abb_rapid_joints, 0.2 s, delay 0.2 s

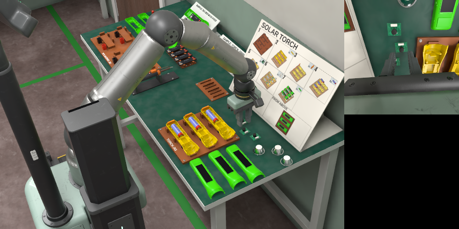R joints 91 42 2 97 -2 41 -93, 45 -548 49, 0 0 -100, -9 100 0, 26. Torso joints 493. Camera -1019 140 1206, 70 -28 -66, -44 -90 -9
MoveAbsJ [90.7,42.1,1.7,97.0,-1.7,40.7,-93.5], vmax, fine, tool0;
g_MoveTo 25.8;
Set_torso [492.7];

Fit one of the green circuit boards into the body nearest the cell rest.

MoveAbsJ [90.6,42.9,1.6,96.9,-1.8,40.0,-93.3], vmax, fine, tool0;
